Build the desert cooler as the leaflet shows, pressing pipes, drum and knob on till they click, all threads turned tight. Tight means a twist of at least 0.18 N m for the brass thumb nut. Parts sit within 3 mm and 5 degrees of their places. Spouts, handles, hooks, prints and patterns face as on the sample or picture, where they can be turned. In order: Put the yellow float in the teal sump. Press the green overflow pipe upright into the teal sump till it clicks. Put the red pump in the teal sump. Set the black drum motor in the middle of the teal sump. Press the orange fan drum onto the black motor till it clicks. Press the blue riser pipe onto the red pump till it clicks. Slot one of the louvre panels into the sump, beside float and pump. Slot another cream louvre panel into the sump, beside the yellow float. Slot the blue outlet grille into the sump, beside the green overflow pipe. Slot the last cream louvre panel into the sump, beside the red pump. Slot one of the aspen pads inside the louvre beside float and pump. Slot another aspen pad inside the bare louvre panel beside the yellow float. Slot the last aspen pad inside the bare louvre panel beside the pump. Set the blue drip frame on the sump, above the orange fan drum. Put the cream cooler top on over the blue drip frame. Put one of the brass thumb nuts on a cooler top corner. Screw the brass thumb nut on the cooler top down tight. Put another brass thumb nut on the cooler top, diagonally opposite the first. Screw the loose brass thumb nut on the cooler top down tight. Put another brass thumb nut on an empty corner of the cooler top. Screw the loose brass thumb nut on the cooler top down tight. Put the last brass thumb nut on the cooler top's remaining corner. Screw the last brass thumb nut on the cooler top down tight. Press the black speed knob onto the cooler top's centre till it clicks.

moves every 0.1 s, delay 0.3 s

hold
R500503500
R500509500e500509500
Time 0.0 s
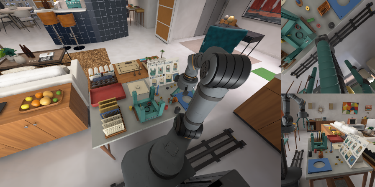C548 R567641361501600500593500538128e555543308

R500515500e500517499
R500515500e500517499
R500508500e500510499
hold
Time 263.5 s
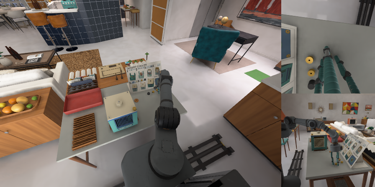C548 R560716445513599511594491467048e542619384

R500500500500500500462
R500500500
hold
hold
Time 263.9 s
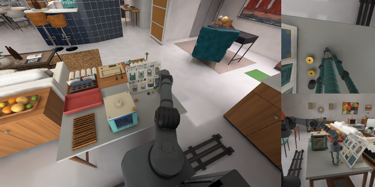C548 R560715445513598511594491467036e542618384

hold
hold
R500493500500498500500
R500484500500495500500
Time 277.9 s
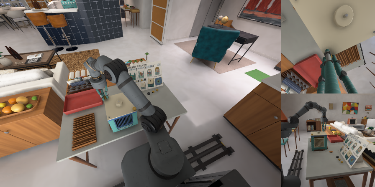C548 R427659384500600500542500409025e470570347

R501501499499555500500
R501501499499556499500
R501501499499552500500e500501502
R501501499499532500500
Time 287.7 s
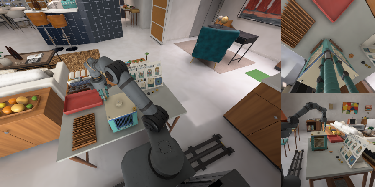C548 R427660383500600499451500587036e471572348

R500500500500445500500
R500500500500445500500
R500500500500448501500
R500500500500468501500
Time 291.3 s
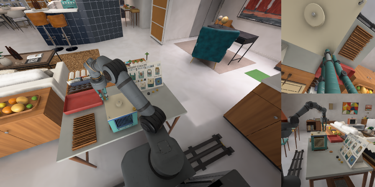C548 R427660383500600501484501401025e470569346

R501499500499531500500
R501499500499511500500
hold
hold
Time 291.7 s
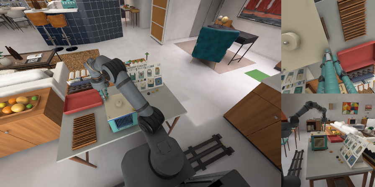C548 R427660383500600500425500434025e469569346

R501499500500477500511
R501499500500454500500e504504502
R501499500500445500500
R500500500499445500500
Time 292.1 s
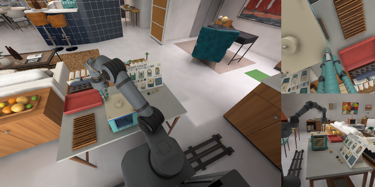C548 R427660383500600500433500426026e469569346

R499500499499445500500
R499501499500445501500
R500500500500445501500
R501499500500445501500
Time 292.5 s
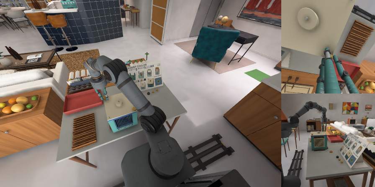C548 R427660383501600500510500400036e470570347

R500500500500445500500
R500501500500445500500
R499500500500445501500
R500500500500445501500
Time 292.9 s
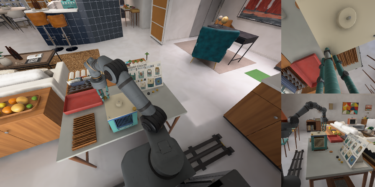C548 R427660383500600500581500441036e470570347

R501500500500445500500
R501500500500445500500
R500500500500445501500
R500500500500445501500
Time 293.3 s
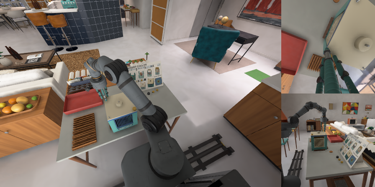C548 R427660383500600500598500520036e471571347

R500500500501445500500
R499500500501445500500
R500500500500445500500
R500500500500445500500
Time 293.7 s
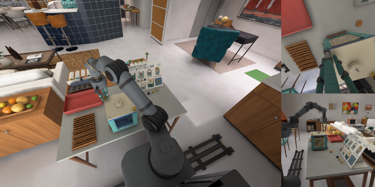C548 R427660383500600500551500586036e471571347

R500500500500445500500
R500500500500445500500
R500500500500445500500
R500500500500445500500e503505501
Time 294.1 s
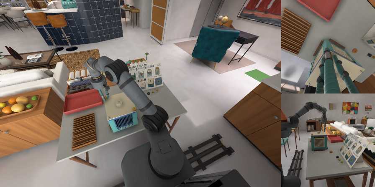C548 R427660383500600500471500596036e471571347

R500500500500445501500
R501500500500444501500
R500500500501444500500
R499500500501449500500
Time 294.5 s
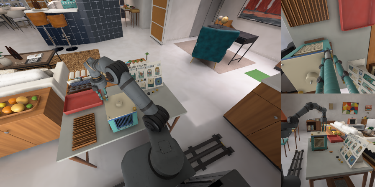C548 R427660383500600500410500543036e472573348

R499500500500469500500
R500500500500490500500
hold
R500500500500500500500
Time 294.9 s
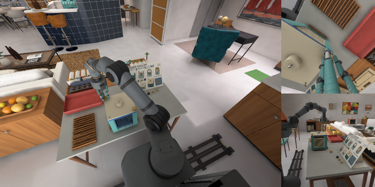C548 R427660383500600500403500475036e472573348

hold
hold
R500500500500523500464
R500500500500546500500
R500500500500555500500
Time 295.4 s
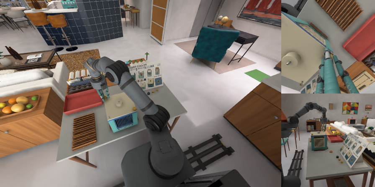C548 R427660383500600500404500473036e472573348

R500500500499555500500
R501500499499555500500
R501500498499555499500
R501500498499555499500
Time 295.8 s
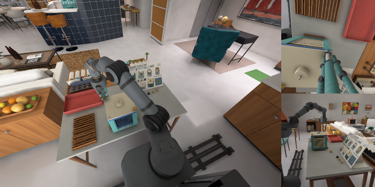C548 R427660384500600500412500547026e472572348

R501500498499555499500
R501500499499556500500e501502502
R500500499499555500500
R500500499499555500500
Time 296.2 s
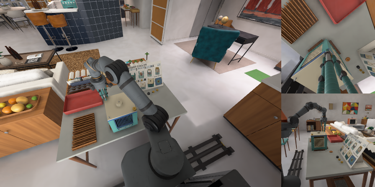C548 R427660384500600500476500597025e471571347

R500500499499555500500
R500500499499555500500
R500500499499555500500
R500500499499555500500
